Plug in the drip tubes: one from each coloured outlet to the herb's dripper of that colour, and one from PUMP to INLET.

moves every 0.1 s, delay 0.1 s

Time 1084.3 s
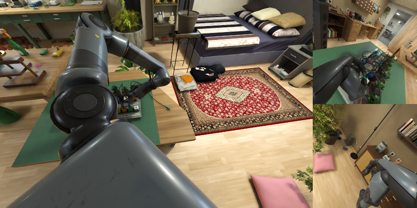C555 R621587235500600500557500418028t517516608i527577609m506544575r487540567e603515172 L460626362430551550547480586000t516464607i525442609m506455563r486457556e448541345 E543554

L480504505
L481505504501500500500
L483508504
L486511503
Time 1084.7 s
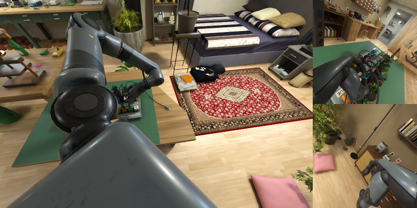C555 R621587235500600500557500418028t517516608i527577609m506544575r487540567e603515172 L452629365430551551547479586000t516464607i525442609m506455563r486457556e443541343 E543554

L489513501
L492515498501500500500
L495516497
L498510498
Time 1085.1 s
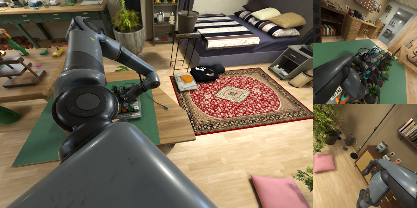C555 R621587235500600500557500418028t517516608i527577609m506544575r487540567e603515172 L448635364430550551547479586000t516464607i525442609m506455563r486457556e444544344 E543554

L499504499
hold
Lt502492497i499508496r500500501
Lt502491496i499510495
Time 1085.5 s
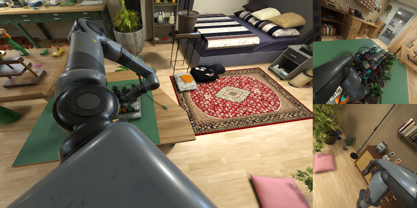C555 R621587235500600500557500418028t517516608i527577609m506544575r487540567e603515172 L448636364430550551547478586000t516464607i525442609m506455563r486457556e444544344 E543554

Lt502489495i499511494
Lt503487494i499513492
Lt504485493i499515491
Lt504484492i499516490
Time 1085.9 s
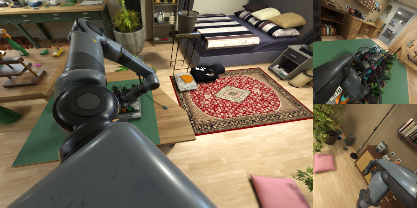C555 R621587235500600500557500418028t517516608i527577609m506544575r487540567e603515172 L448636364430550551547478586000t516464607i525442609m506455563r486457557e444544344 E543554

L498503498498501501500
L496506496t504484491i499517489
L497508496498501501500
L499509498
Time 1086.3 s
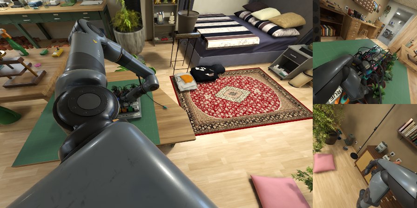C555 R621587235500600500557500418028t517516608i527577609m506544575r487540567e603515172 L447638363430551550548481586000t515463607i525443610m506455563r486457557e444545344 E543554

L500507499
hold
hold
hold
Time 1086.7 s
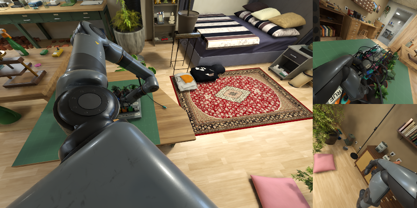C555 R621587235500600500557500418028t517516608i527577609m506544575r487540567e603515172 L447640363430551550548481586000t515463607i525443610m506455563r486457557e445546345 E543554

hold
hold
hold
L500502501
